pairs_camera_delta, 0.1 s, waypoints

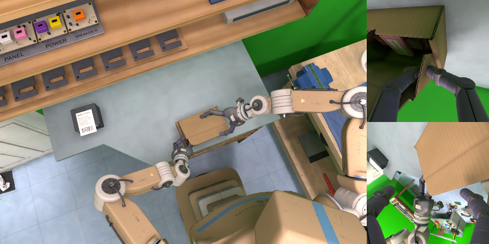R 121 13 1004, -63 30 72, 71 58 39, 103, tips 0 -60 146, 0 59 147. L 5 74 1126, 10 -53 84, -94 23 25, 0, tips 0 4 144, 0 -9 146. Base. Camera 2087, 1 -25 -97

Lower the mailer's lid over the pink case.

R: position x=-35 y=+10 z=+4 rotation rx=+5.1 ry=-5.0 rz=-11.3 grip=+1 thumb thumb_x=+0 thumb_y=+0 thumb_z=+1 index index_x=+0 index_y=+0 index_z=+0 | L: position x=+0 y=+1 z=+4 rotation rx=-0.5 ry=+0.1 rz=+0.2 thumb thumb_x=+0 thumb_y=-16 thumb_z=-8 index index_x=+0 index_y=+32 index_z=-21 | base forward=+0 left=+0 turn_left=+0.0
